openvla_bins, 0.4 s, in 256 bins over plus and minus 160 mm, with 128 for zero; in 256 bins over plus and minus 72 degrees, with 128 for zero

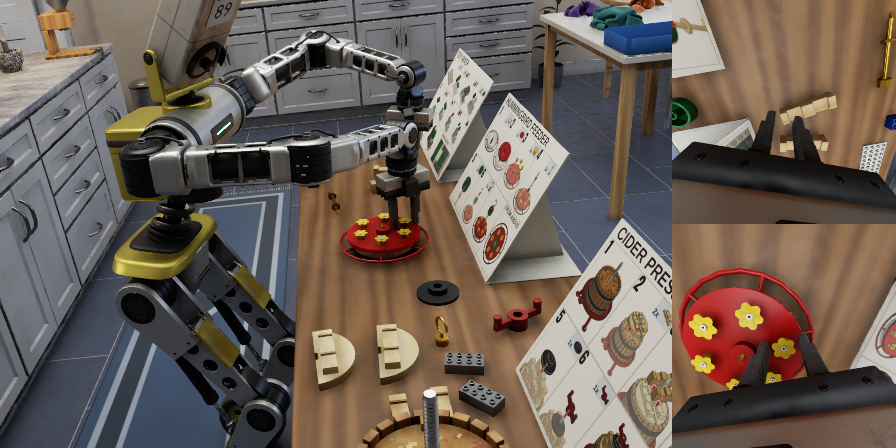R 157 -8 1512, 10 89 44, 91 -26 32, 40. L 190 -182 1727, 3 89 45, -93 -13 34, 24. Base. Camera 1506, -10 -89 -44

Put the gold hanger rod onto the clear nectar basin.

127 121 124 128 128 128 94 109 133 125 132 148 149 57 128 128 128
